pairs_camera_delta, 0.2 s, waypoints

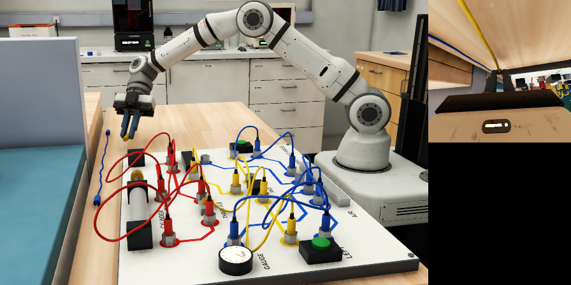R -244 -24 1216, -13 88 -45, 99 8 -13, 12. Base. Camera 402, 0 -95 -31

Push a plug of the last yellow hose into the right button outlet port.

position x=+34 y=-25 z=-25 rotation rx=+7.9 ry=-4.4 rz=+0.7 grip=-12 | base forward=+0 left=+0 turn_left=+0.0
